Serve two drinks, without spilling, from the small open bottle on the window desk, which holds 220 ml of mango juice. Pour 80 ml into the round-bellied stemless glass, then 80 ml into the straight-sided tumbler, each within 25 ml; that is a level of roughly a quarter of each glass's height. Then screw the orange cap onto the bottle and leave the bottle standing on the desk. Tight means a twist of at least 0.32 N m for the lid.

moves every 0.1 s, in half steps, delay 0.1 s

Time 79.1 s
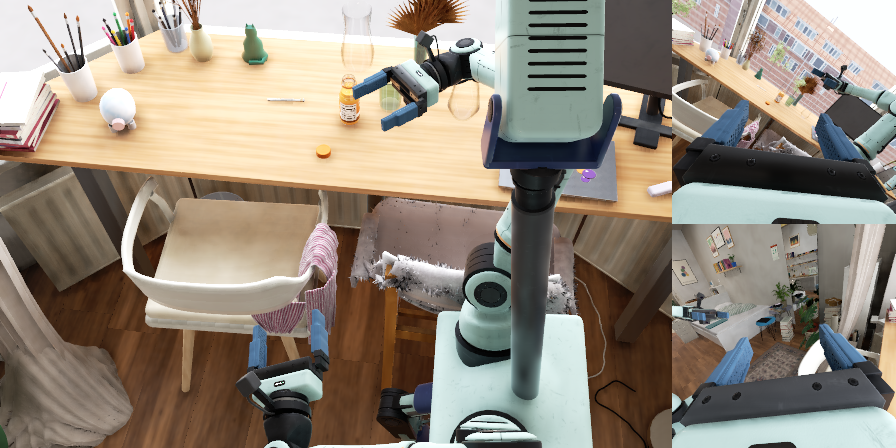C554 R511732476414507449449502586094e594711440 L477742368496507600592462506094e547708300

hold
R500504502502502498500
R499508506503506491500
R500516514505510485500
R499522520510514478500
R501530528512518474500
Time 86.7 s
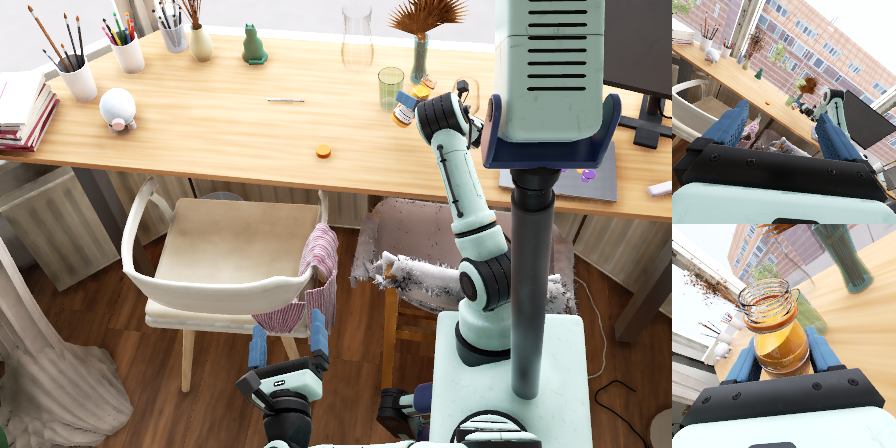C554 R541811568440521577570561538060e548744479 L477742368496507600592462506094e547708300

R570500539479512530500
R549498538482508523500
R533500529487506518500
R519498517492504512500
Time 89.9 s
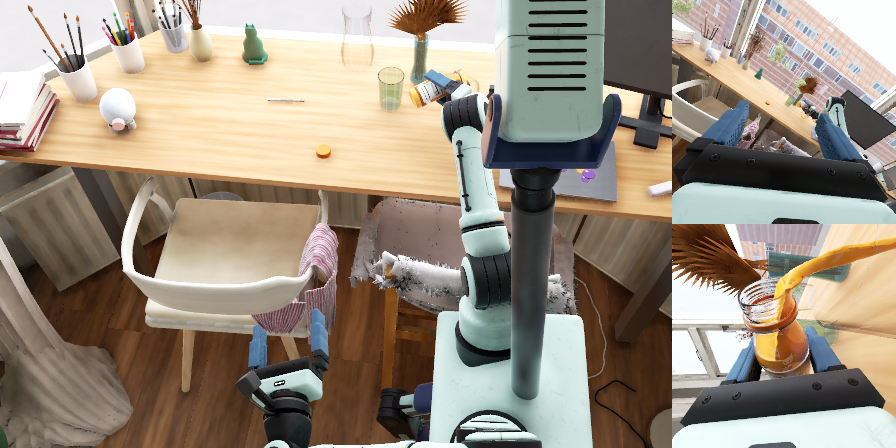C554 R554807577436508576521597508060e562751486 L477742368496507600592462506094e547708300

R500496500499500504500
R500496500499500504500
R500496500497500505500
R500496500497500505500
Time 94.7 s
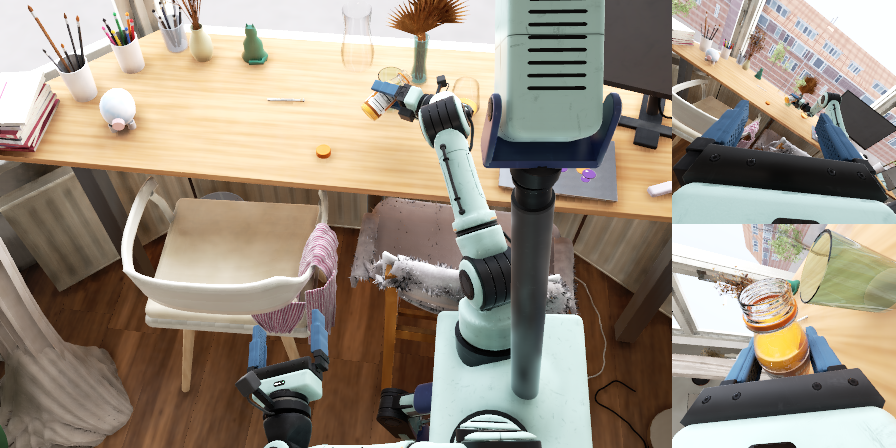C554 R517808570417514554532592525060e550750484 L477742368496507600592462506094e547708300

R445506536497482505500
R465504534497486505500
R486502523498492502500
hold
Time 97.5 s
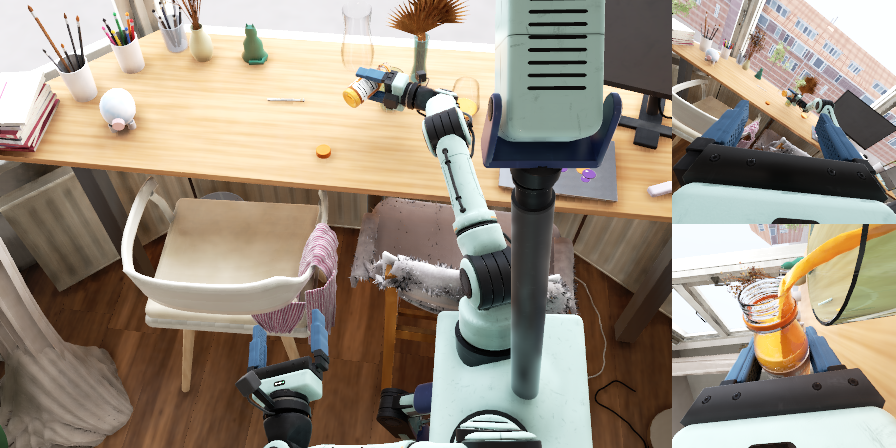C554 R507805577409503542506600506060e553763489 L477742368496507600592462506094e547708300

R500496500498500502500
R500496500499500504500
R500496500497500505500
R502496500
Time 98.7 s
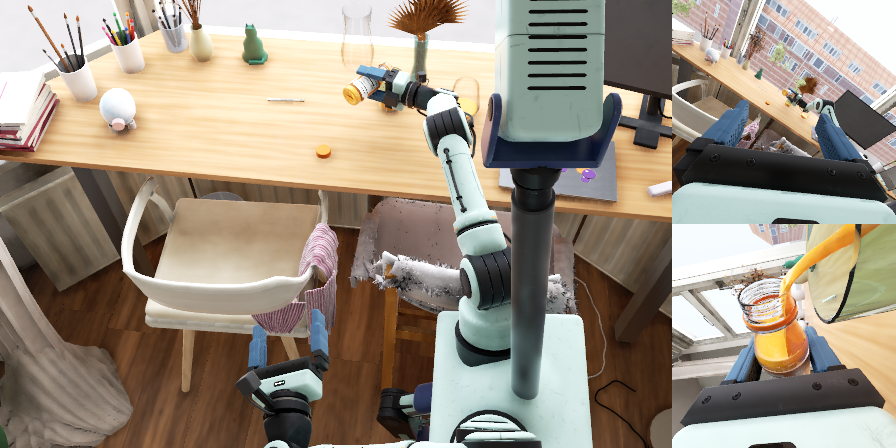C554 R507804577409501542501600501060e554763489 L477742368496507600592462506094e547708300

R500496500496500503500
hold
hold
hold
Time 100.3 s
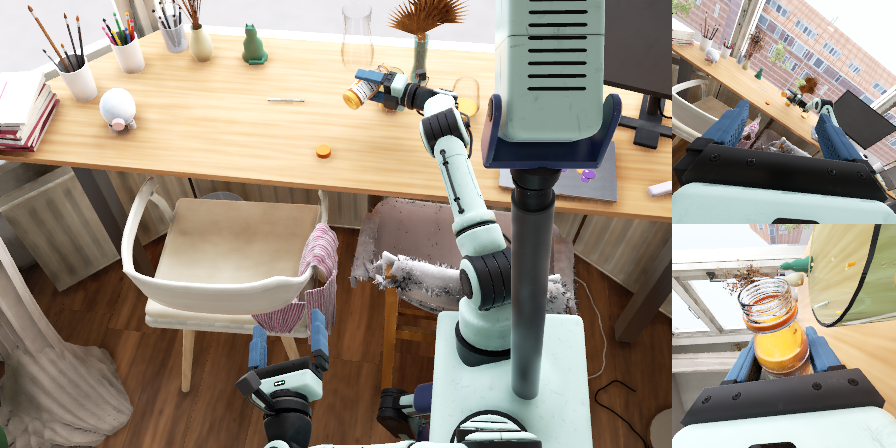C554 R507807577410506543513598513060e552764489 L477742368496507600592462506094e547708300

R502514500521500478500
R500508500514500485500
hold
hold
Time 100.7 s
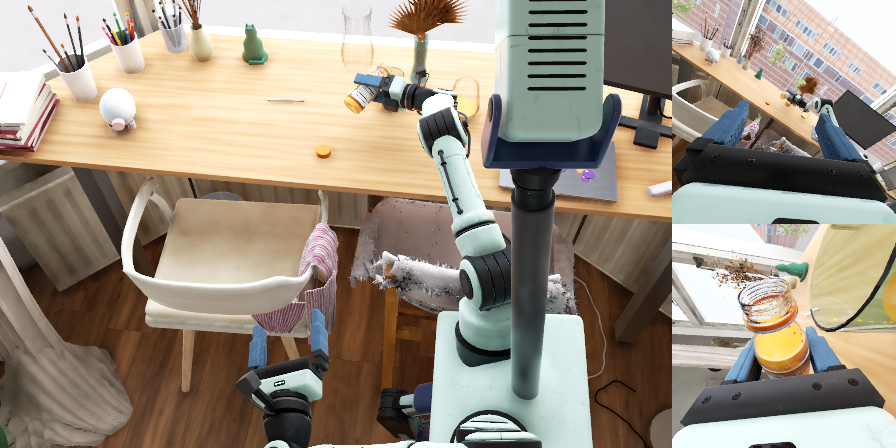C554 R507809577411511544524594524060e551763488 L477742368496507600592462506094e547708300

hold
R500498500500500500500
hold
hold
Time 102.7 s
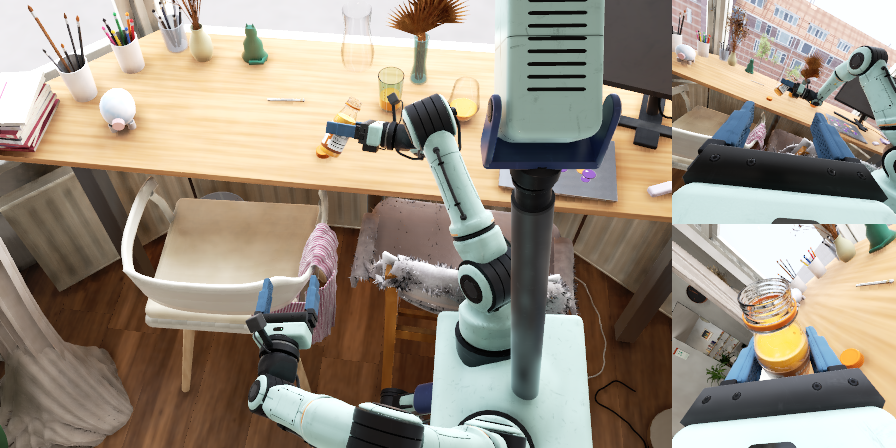C554 R488801531404503527523560577060e541739474 L474774407509506599598480492080e512718312

R450494373534476486500 L493568587500506510500
R451494372534476484500 L495568588502506510500
R452496374534474484500 L493568588502506510500
R454498376533474482500 L495568588501506508500
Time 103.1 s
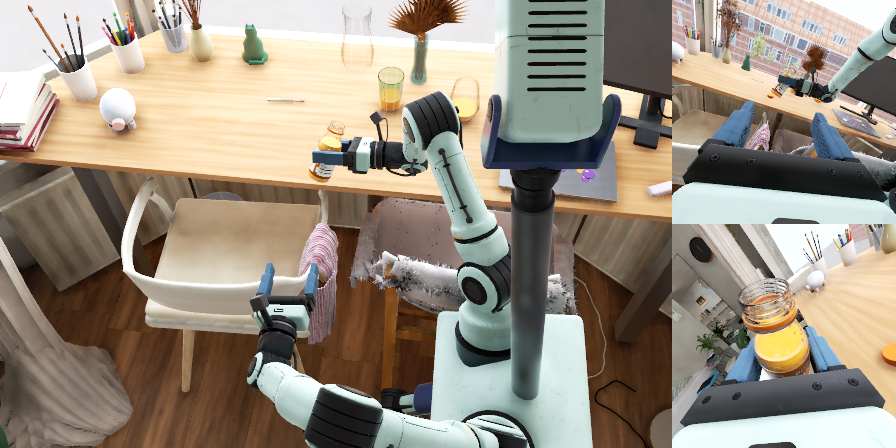C554 R480800509401507514516540590060e540731466 L473786423513507599598485488080e499728321

R457500382533472482500 L495566588500506510500
R462500387531472480500 L497564588500506510500
R467500394529472481500 L497564590500508510500
R471502402529474479500 L497562590500508510500
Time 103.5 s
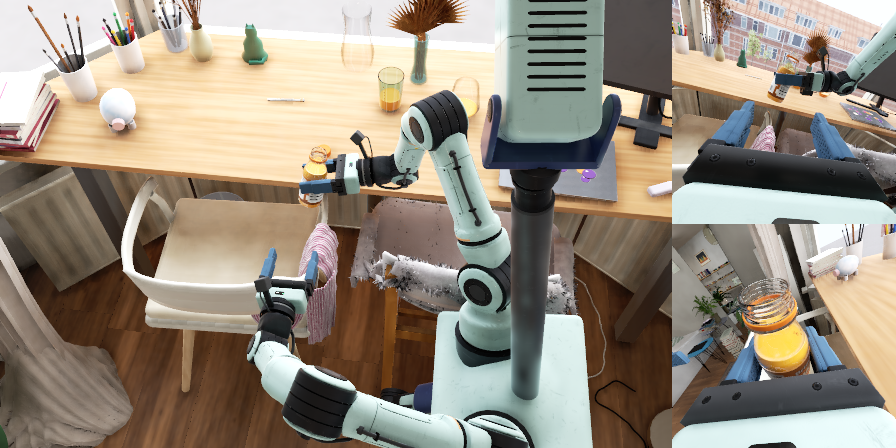C554 R472800488401517500504519598060e542724459 L472798438517507598598491483080e490739333

R477504415527474479500 L499556585500508510500
R483504428523476480500 L500550579500506510500
R489502447518480485500 L501538565502506510500
R494502463512486488500 L502528548501504508500
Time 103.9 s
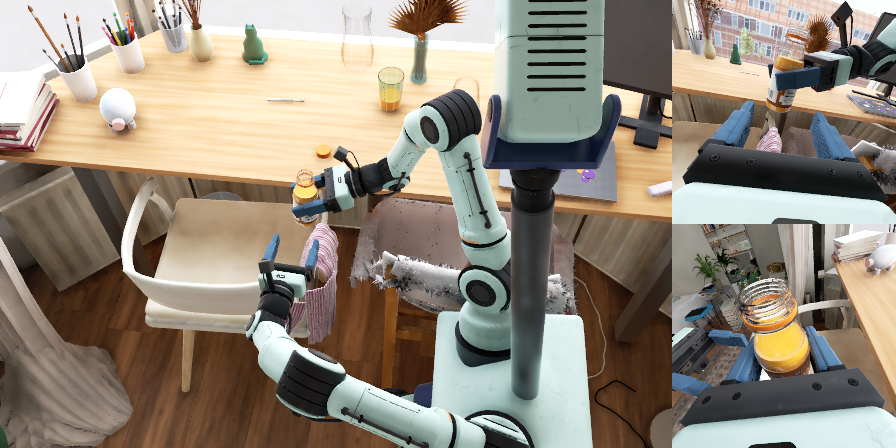C554 R469801473405530489490504599060e547718453 L472808453522508597598497478080e486752346

R497500480507492493500 L501514528
hold
hold
L500502500
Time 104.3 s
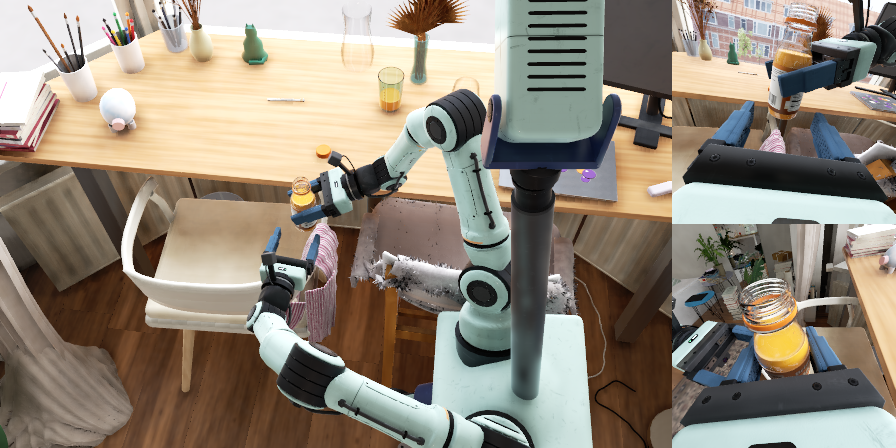C554 R468801470407534486485500599060e549716452 L472810458523508597597500477080e485757351

R500500500
hold
L502500510e504498513
L506502523
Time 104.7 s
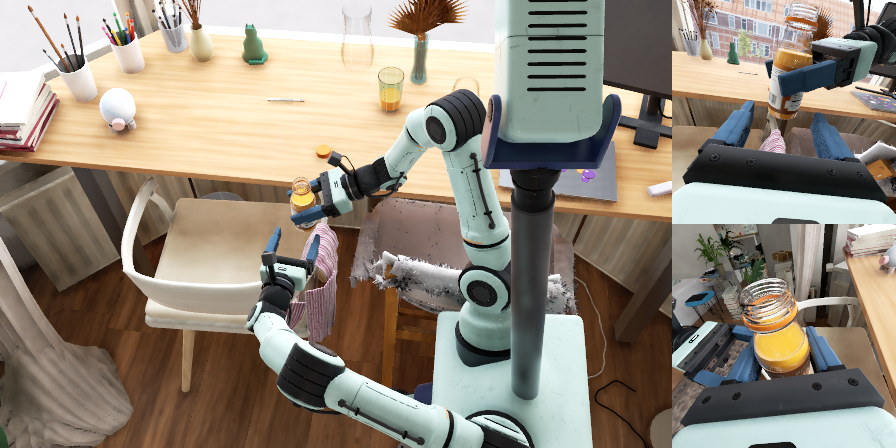C554 R468801470407534486485500599060e549716452 L472810459523509597597500477080e485757352

L511502541
L513504553
L515504560
L517506562
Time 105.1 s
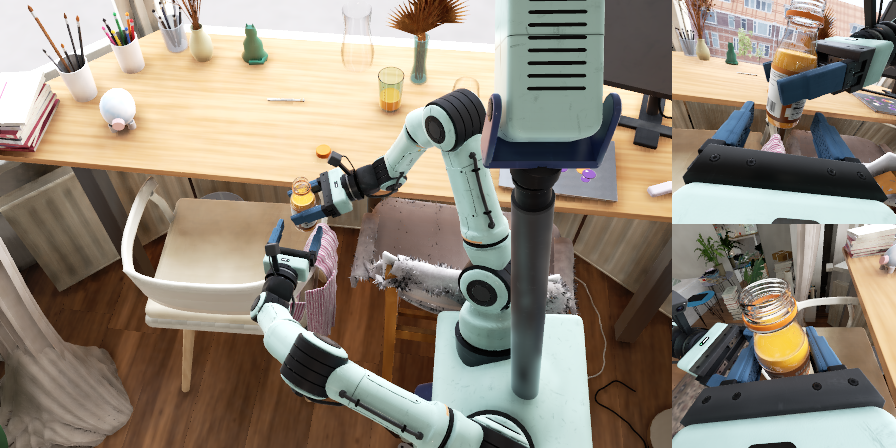C554 R468801470407534486485500599060e548716452 L474811466523509597597500477080e487758356

L513506553
L511502541
hold
L504500510
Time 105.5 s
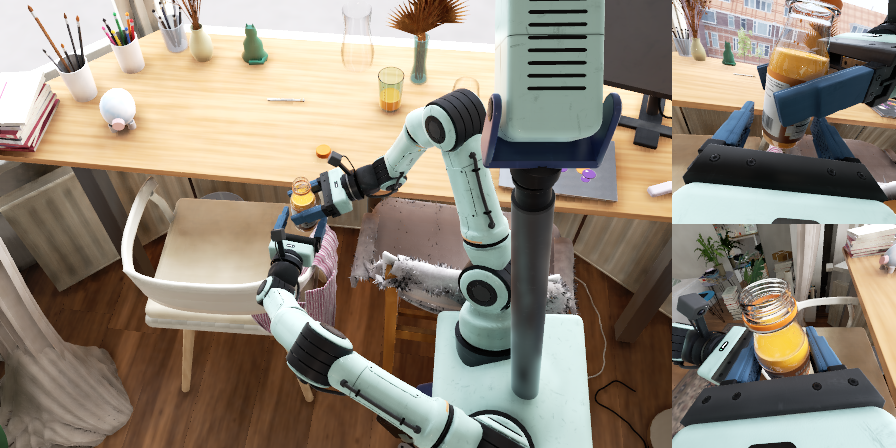C554 R468801470407534486485500599060e548716452 L476812475523509597597500477080e488762363

hold
L500500500500500500460
L500500500500500500460
L500500500500500500460
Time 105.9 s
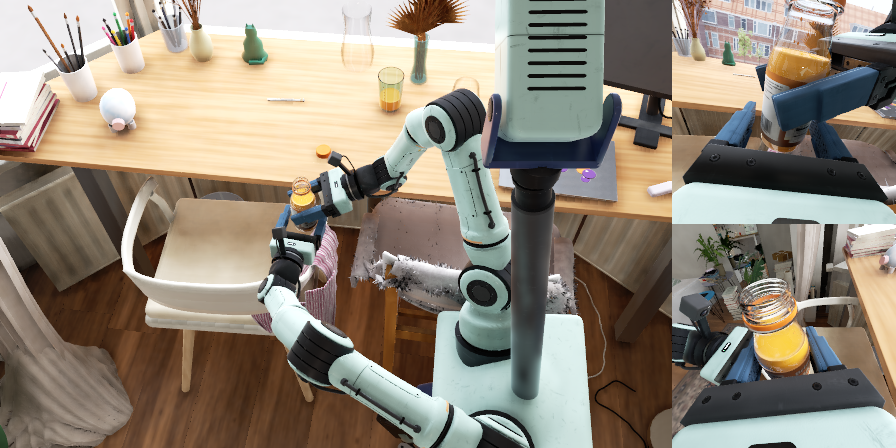C554 R468801470407534486485500599060e548716452 L476812475523509597597500477060e489763364

L500500500500500500490
L500500500500500500490
L500500500500500500490
hold
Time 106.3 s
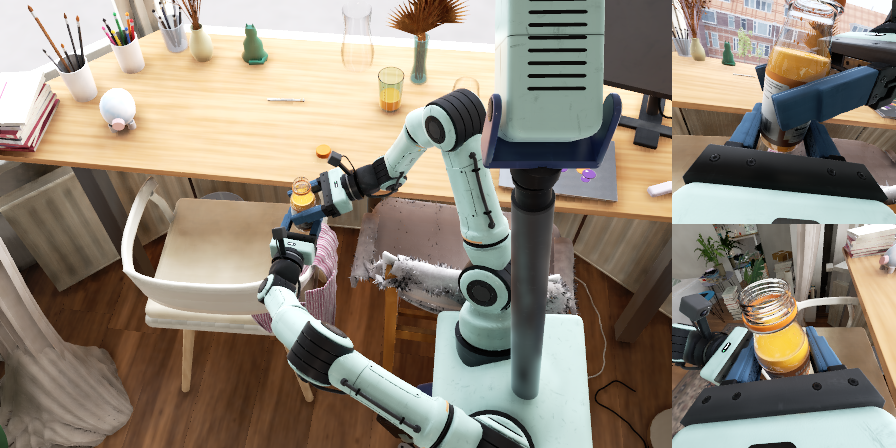C554 R468801470407534486485500599060e548716452 L476812475523509597597500477056e489763364

hold
hold
hold
R500500498500500500516
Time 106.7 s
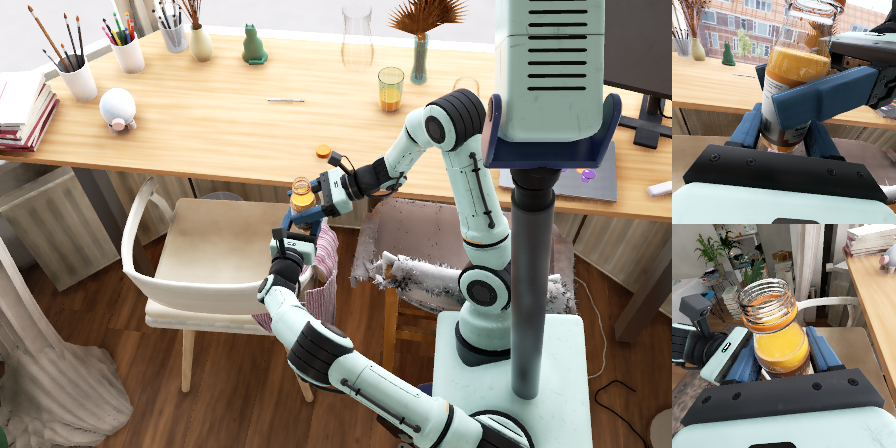C554 R468801470407534486485500599060e548716452 L476812475523509597597500477056e489763364

hold
hold
hold
hold
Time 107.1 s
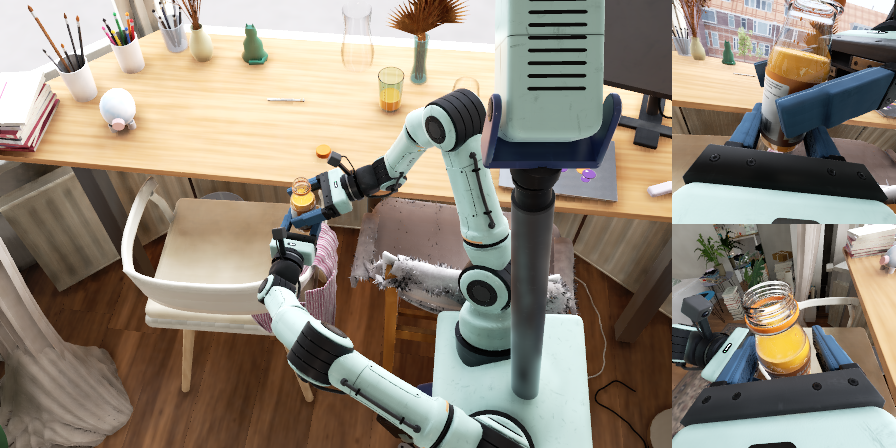C554 R468801469407534486485500599076e548716452 L476812475523509597597500477056e489763364

hold
R517494503
R535488504
R561478510
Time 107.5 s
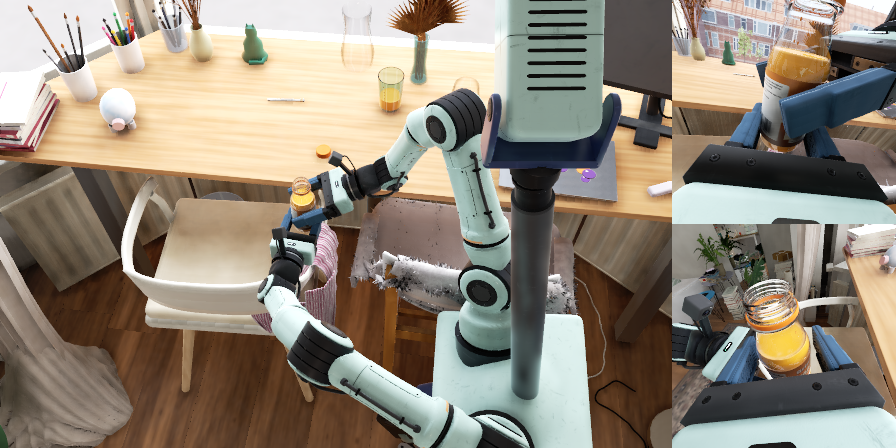C554 R469801470407534486485500599076e549716452 L476812475523509597597500477056e489763364

R575474513502496498500
R578482527503484483500
R571498536506468466500
R560512553512456453500
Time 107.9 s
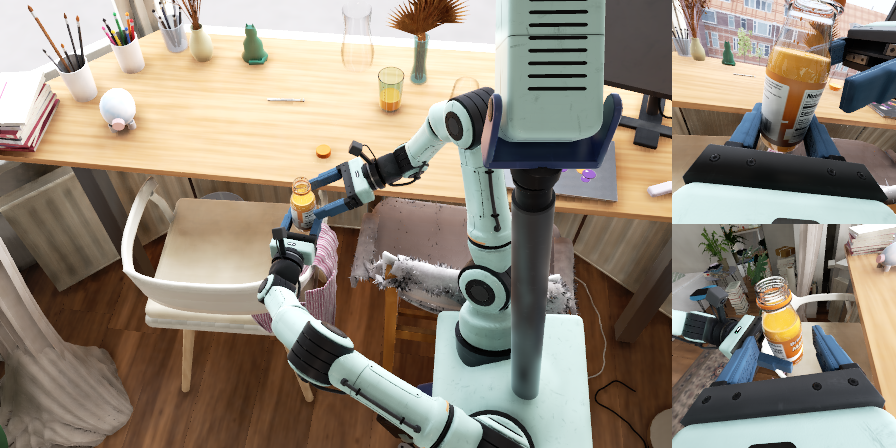C554 R482797473410539482480500598076e557712449 L476812475523509597597500477056e489763364

R550520566519450448500
R538528579523448447500
R529532586528448449500
R519536596530448450500
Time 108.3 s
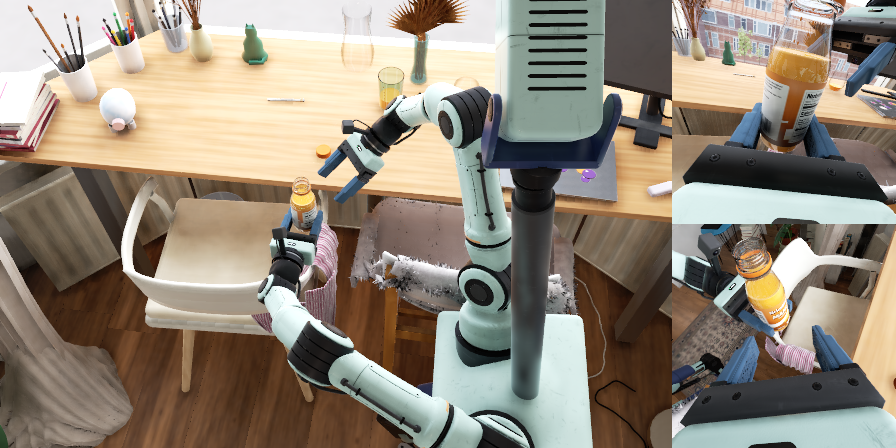C554 R490801485434566464451499587076e554714451 L476812475523509597597500477056e489763364

R510538604535448453500e412564544
R503540611539448457500
R494542615542448460500
R488544620545448466500
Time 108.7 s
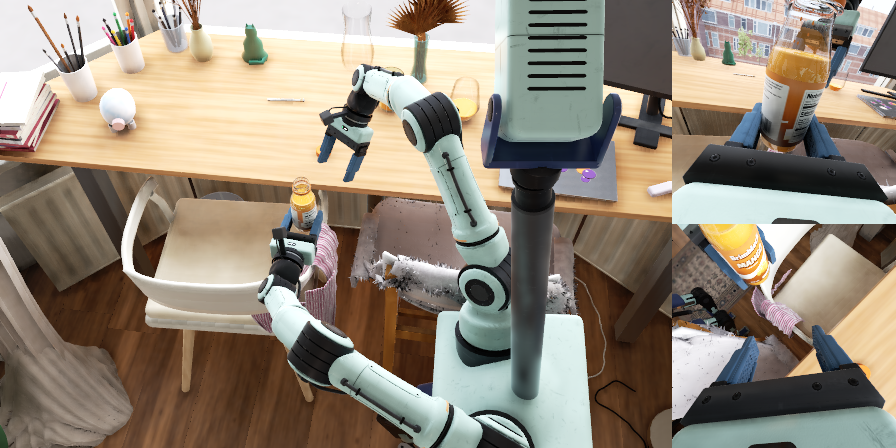C554 R492807503468588465426500567076e539725459 L476812475523509597597500477056e489763364

R483548623547450469500
R478550621548448473500
R474550618551448477500
R473548612550452481500
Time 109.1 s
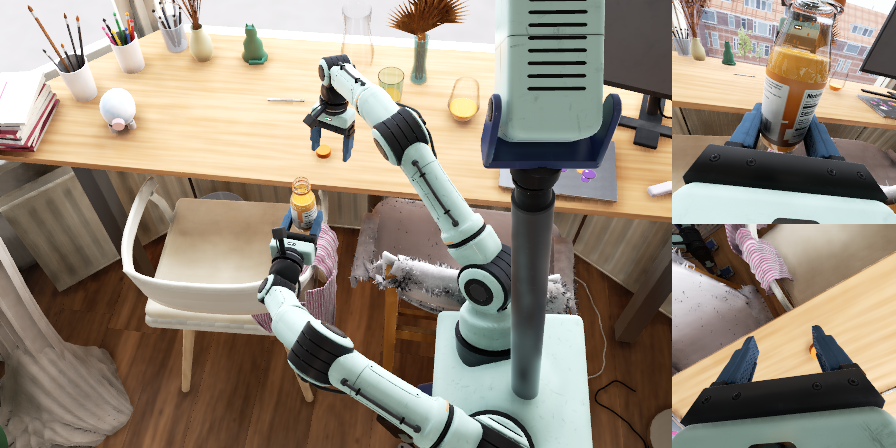C554 R489816525494599486409500541076e526742466 L476812475523509597597500477056e489763364

R471544600546456486500
R476536581539464491500
R480528560530472495500
R488516535518482499500
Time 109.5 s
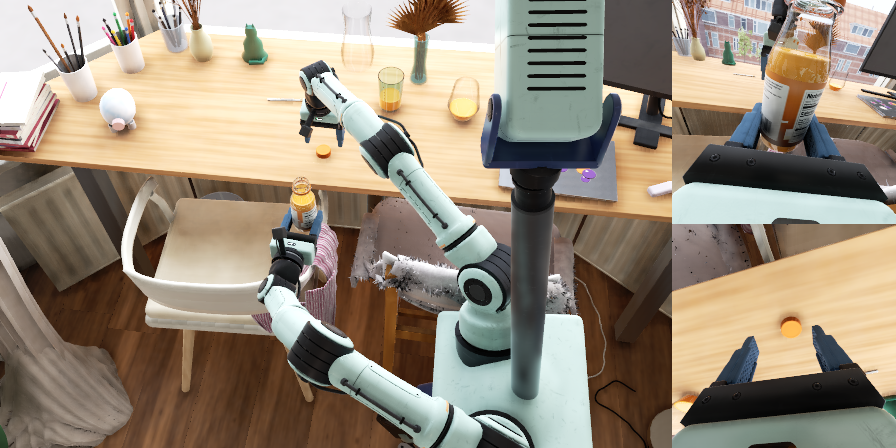C554 R484823541503599511402501517076e520756470 L476812475523509597597500477056e489763364

hold
R497502505
hold
hold
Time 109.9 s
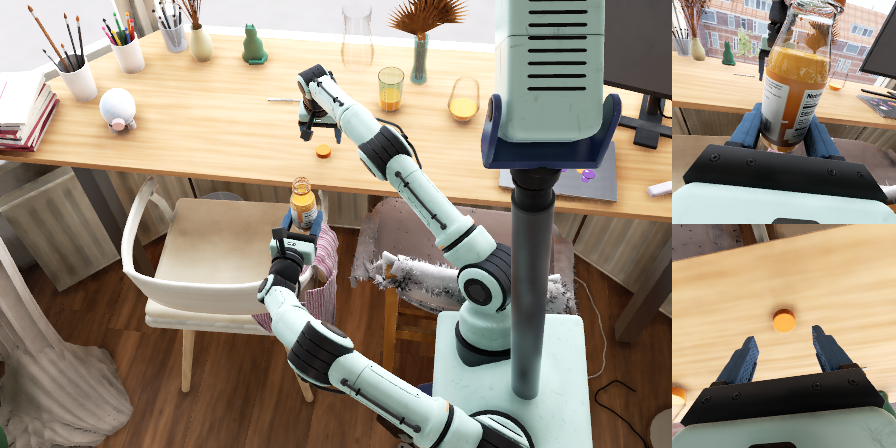C554 R483824545502598517401500512076e519757470 L476812475523509597597500477056e489763364

R500508502
R500518502
R499534506
R499544506
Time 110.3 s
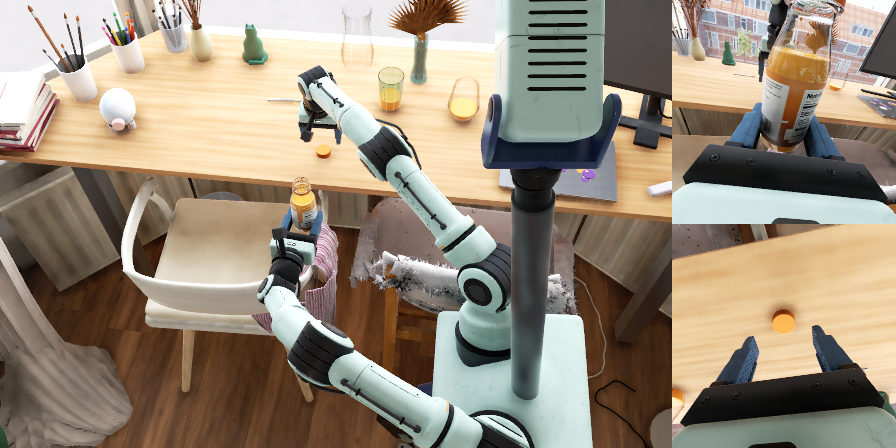C554 R483826545502598517401500512076e519758471 L476812475523509597597500477056e489763364

R499550508
R499550508
R499542508
R499532506
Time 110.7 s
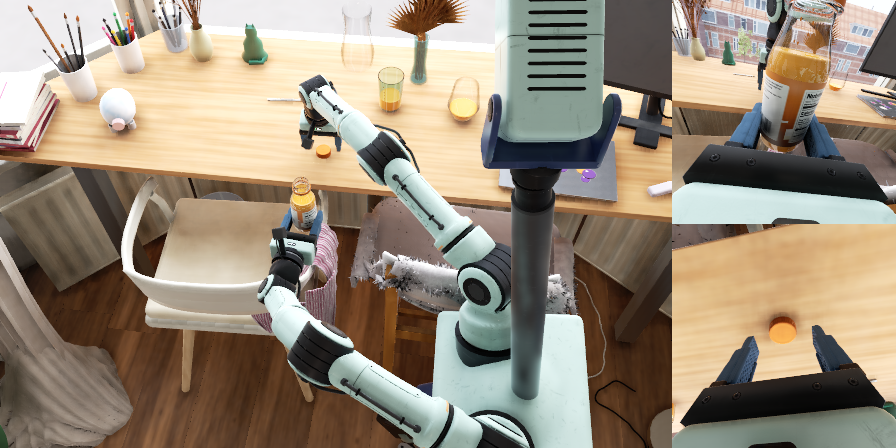C554 R483835546502599517401500512076e519764472 L476812475523509597597500477056e489763364

hold
R500508502
R500502500
R500500500500500500460
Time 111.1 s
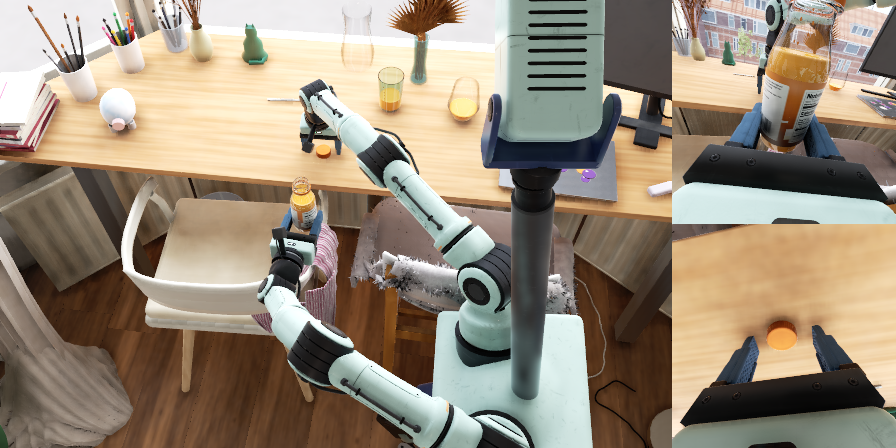C554 R483838547502598517401500512076e519767473 L476812475523509597597500477056e489763364

R500500500500500500460
R500500500500500500460
R500500498500500500460
hold
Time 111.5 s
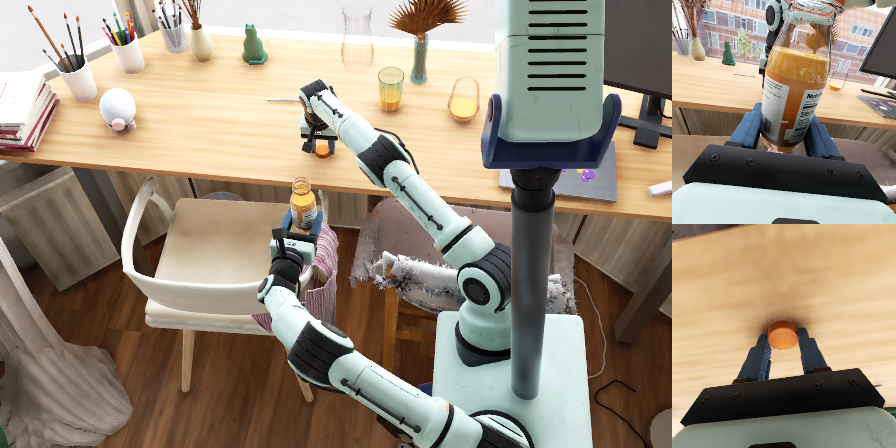C554 R483838547502598517401500512040e519767473 L476812475523509597597500477056e489763364

R500500500
hold
hold
hold
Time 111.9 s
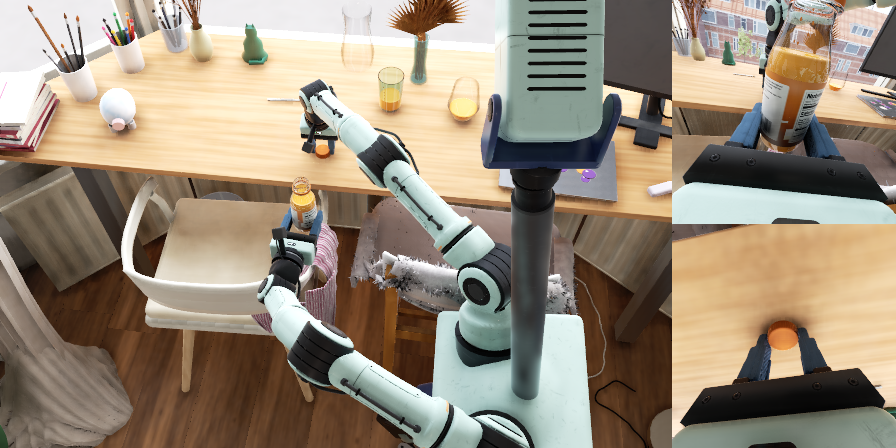C554 R483838547502598517401500512040e519767473 L476812475523509597597500477056e489763364

R499484492500496500500
R497466482500490500500
R493446473500472500500
R494436463500452500500
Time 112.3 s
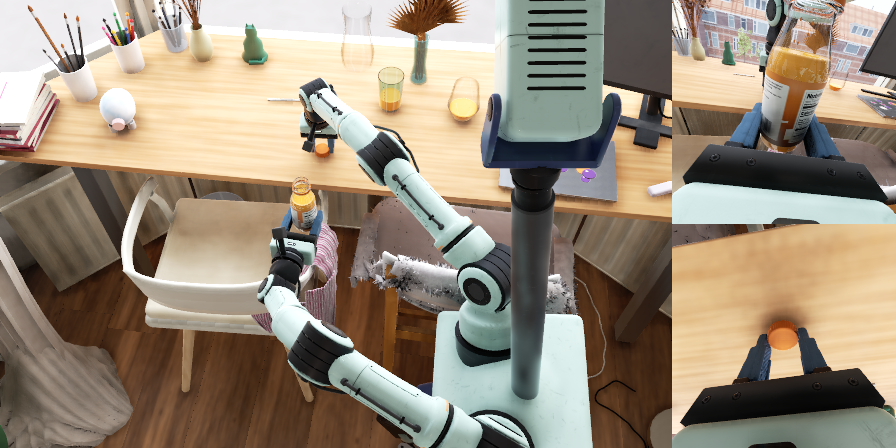C554 R482835545501598517400500508040e519764472 L476812475523509597597500477056e489763364

R491424451500434500500
R490414441500424500500
R488406429500420500500
R489402423500418498500
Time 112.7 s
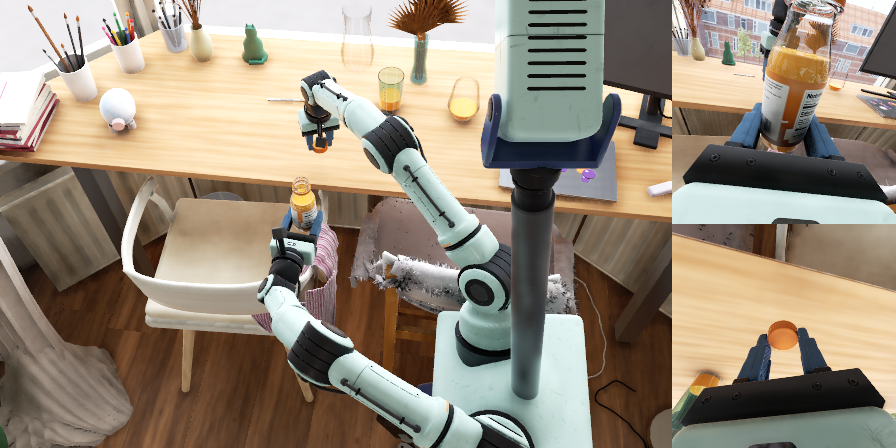C554 R481821537494598517405500468040e521747466 L476812475523509597597500477056e489763364

R488402417500418498500
R489402415498418498500
R488404409498418500500
R490406406498418500500
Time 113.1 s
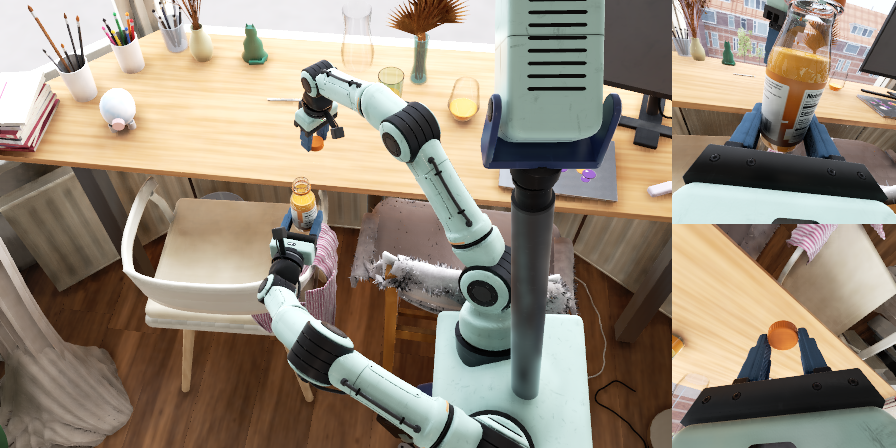C554 R479804522487598512432500426040e530730458 L476812475523509597597500477056e489763364

R490410404500418500500
R490414404500418498500
R490420406500418498500
R490426406498418498500
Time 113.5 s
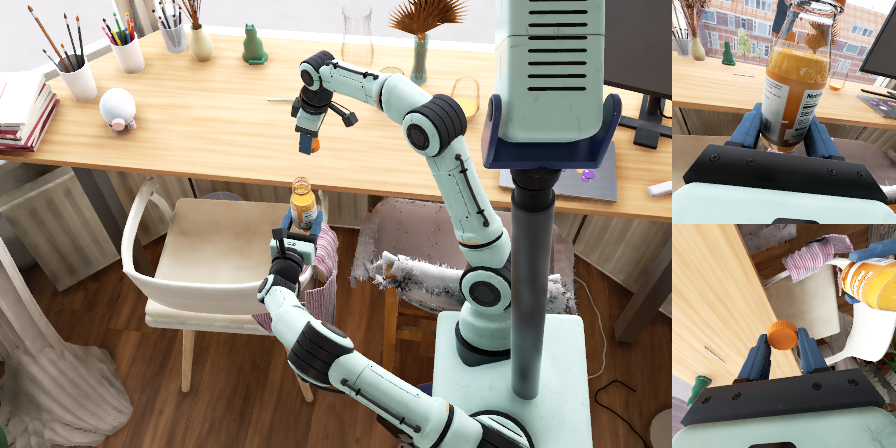C554 R477788505483598505477500403040e540720452 L476812475523509597597500477056e489763364

R490434408498418500500
R493442410500418500500
R493452414500418500500
R494460420500418500500
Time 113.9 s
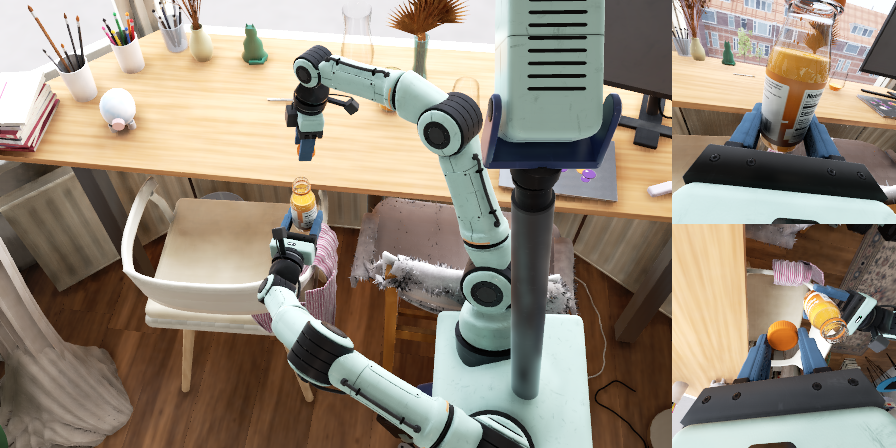C554 R476776489483598496527500404040e546715448 L476812475523509597597500477056e489763364

R494474428500418500500
R495484434500418500500
R496498444500424498500
R496508454498432498500
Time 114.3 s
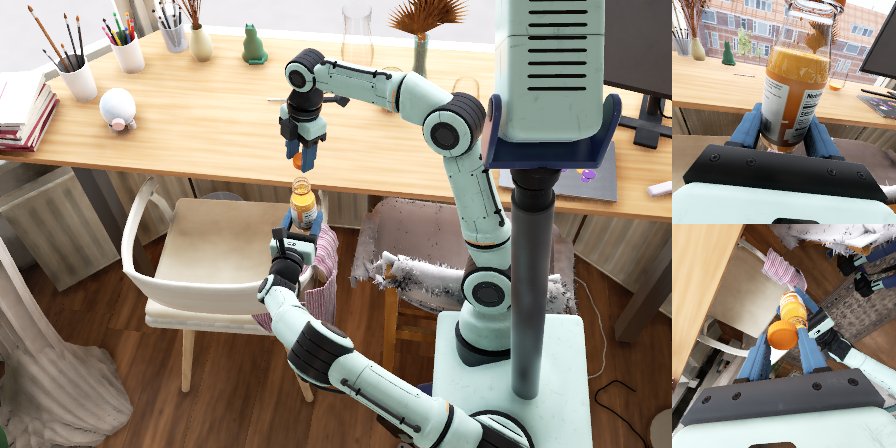C554 R475772476487599488570501429040e548714446 L476812475523509597597500477056e489763364

R498518466498448500500
R498522476498464500500
R500516486500480500500
hold
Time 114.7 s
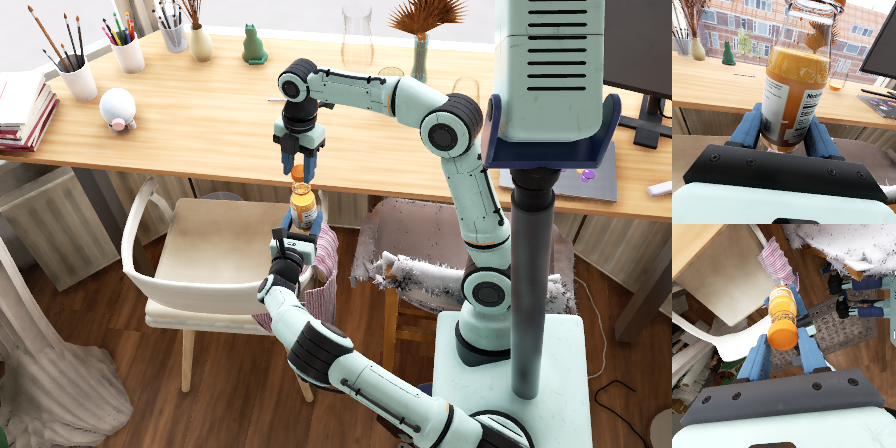C554 R474775470492598484588500453040e546714446 L476812475523509597597500477056e489763364

hold
hold
R500508498
R499514496
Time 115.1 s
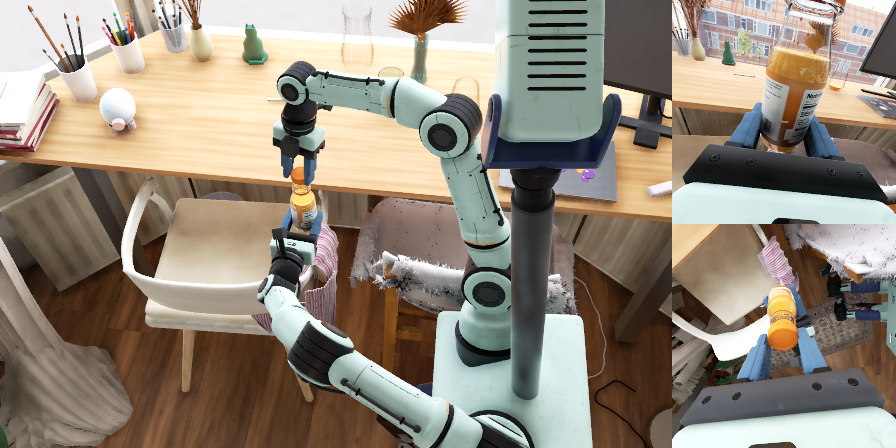C554 R474775470493598484589500455040e546714446 L476812475523509597597500477056e489763364

R499518496
R500516498
R500512500
R500510500
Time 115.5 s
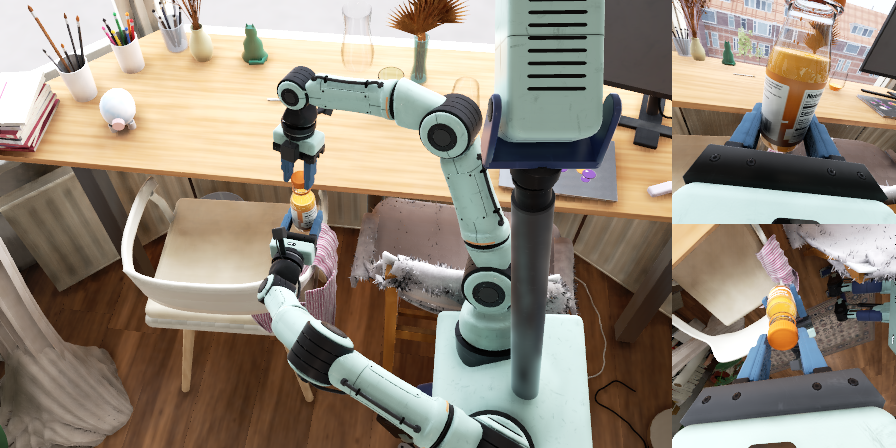C554 R474778469493598484589500455040e546714446 L476812475523509597597500477056e489763364

R500510500
R500512500
R500514500
R500514500
